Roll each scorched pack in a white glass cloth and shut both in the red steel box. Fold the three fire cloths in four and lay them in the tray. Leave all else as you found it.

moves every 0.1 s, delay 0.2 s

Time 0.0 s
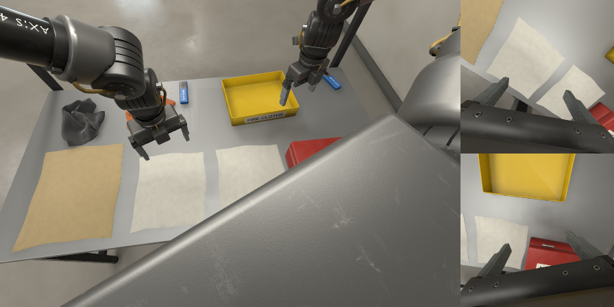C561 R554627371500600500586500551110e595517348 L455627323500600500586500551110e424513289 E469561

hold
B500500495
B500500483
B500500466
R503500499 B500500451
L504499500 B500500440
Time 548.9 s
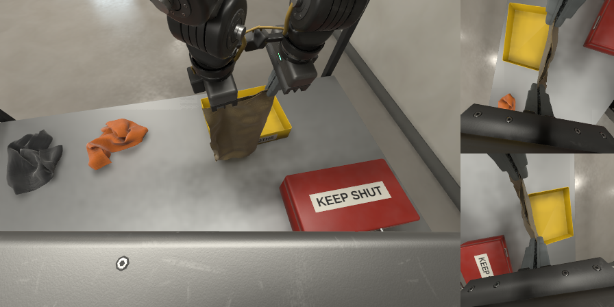C561 R523588336485596522473474593003e591505315 L494588328501596527527526407002e438495315 E500561

hold
hold
hold
hold
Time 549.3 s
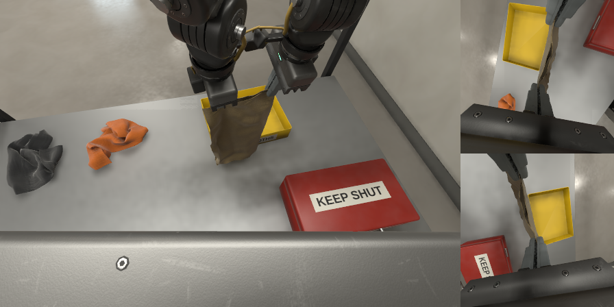C561 R523588336485596523473474593003e592505316 L494588328501596527527526407002e438495315 E500561

hold
hold
hold
hold
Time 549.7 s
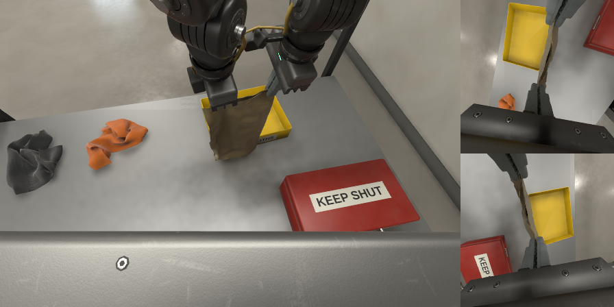C561 R523588336485596523473474593003e591505316 L494588328501596527527526407002e438495315 E500561

hold
hold
hold
hold
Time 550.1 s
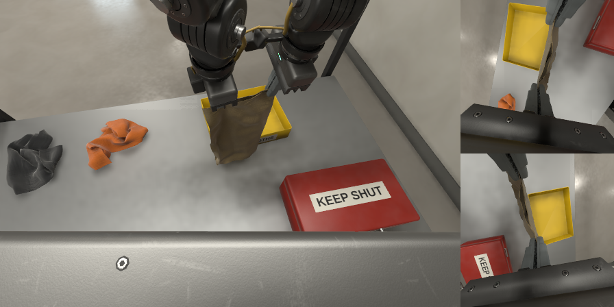C561 R523588336485596522473474593003e591505316 L494588328501596527527526407002e438495315 E500561

hold
hold
hold
hold
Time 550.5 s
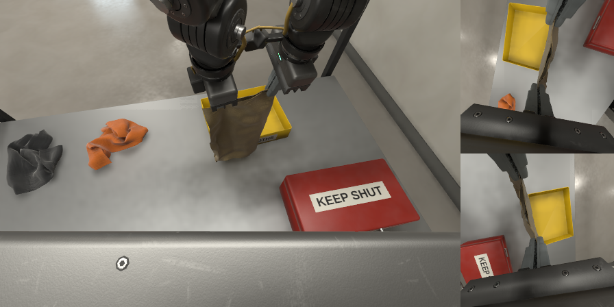C561 R523588336485596523473474593003e592505316 L494588328501596527527526407002e438495315 E500561

hold
hold
hold
hold
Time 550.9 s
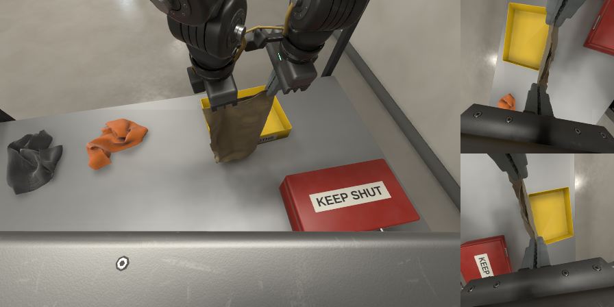C561 R523588336485596523473474593003e592505316 L494588328501596527527526407002e438495315 E500561

hold
R504498501 L504498501
R508495502 L508495502
R515492504501500501500 L515492505501500500500
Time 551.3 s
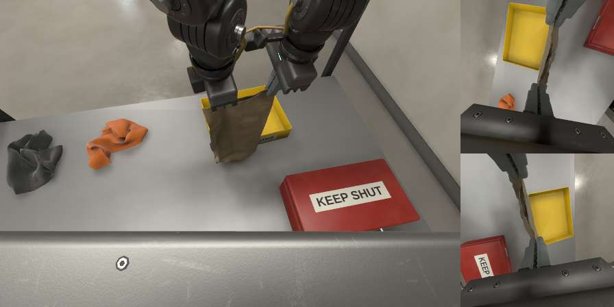C561 R523588336485596522473474593003e592505315 L494588328501596527527526407002e438495315 E500561

R520489507502500501500 L520489507502501501500
R522487510502501501500 L522487510503501501500
R521487512502501501500 L521487512
R517488512502501500500 L517489513502500500500
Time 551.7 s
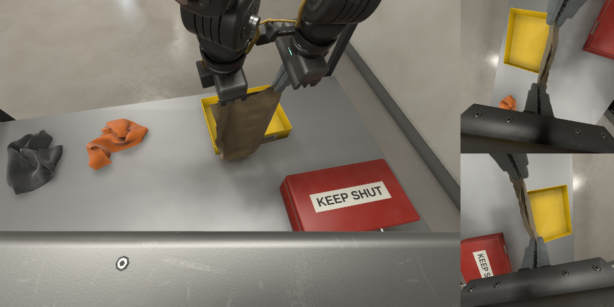C561 R528585338484596523473473592003e597504313 L499585330501596528527527407002e442494314 E500561

R513490513502500500500 L513490513502500500500
R509491514502500500500 L509491514503500501500
R507491516503500501500 L507491516
R506492518 L505492518502500501500
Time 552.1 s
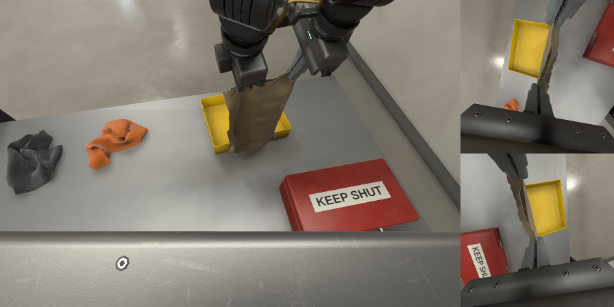C561 R535580343483595526474470592003e605504309 L506580335500595531526530408002e449492312 E500561

R504493520502501500500 L503492520502500500500
R501495521502501500500 L501494521503501500500
R498496520e495498502 L499496520
R497498518502500501500 L497499518
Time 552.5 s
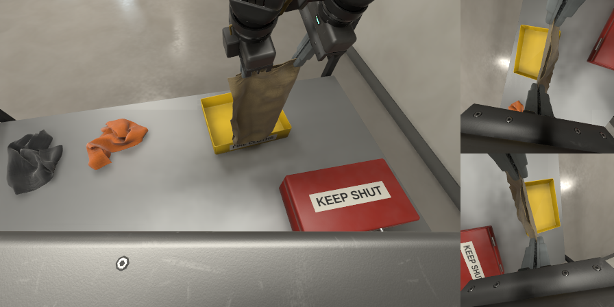C561 R537577350483594529474468591003e605504309 L508577341499594533526532409002e451492312 E500561

R497500515 L496501515e500500500
R497503513 L496502513e500501501
R496504512 L497503512
R496505509 L497505509
